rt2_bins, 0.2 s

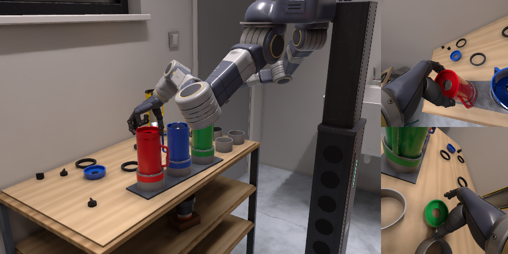R 550 -163 69, 0 0 -100, 43 90 0, 96, tips 15 -12 123, 23 104 125, 6 106 125, -10 40 66, -21 40 60. L 447 313 230, 0 0 -100, -91 -42 0, 79, tips 14 1 125, 24 -93 125, 6 -94 125, -10 -41 58, -21 -40 53. Base. Camera -345 1141 615, 56 -77 -31, -81 -59 -1

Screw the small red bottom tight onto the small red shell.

0 128 128 128 128 128 128 0 128 128 128 128 128 128 128 128 128 128 128 128 128 128 128 128 128 128 128 128 55 83 128 128 128 128 128 128 128 128 128 128 127 127 128 127 127 128 128 128
